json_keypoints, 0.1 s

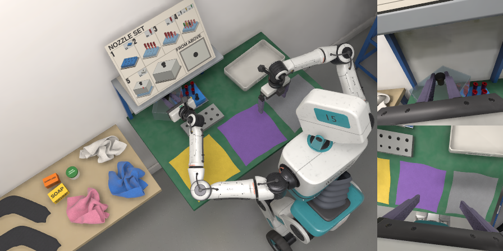R 372 -24 175, 0 0 -100, 0 -100 0, 128. L 710 350 186, 94 4 -35, 4 -100 0, 29. Base. Camera -244 720 1763, 42 -20 -88, -58 -81 -9
{"right": {"points": [371.6, -23.8, 294.8, 371.5, 50.4, 174.9, 371.6, -97.6, 174.7]}, "left": {"points": [597.5, 345.3, 227.9, 710.9, 325.5, 186.2, 709.0, 374.1, 186.4]}, "base": [0.0, 0.0, 0.000]}

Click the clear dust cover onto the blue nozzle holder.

{"right": {"points": [371.4, -23.9, 294.7, 371.4, 50.2, 174.7, 371.4, -97.8, 174.6]}, "left": {"points": [598.7, 342.9, 228.9, 710.2, 324.5, 187.3, 711.7, 344.7, 187.3]}}
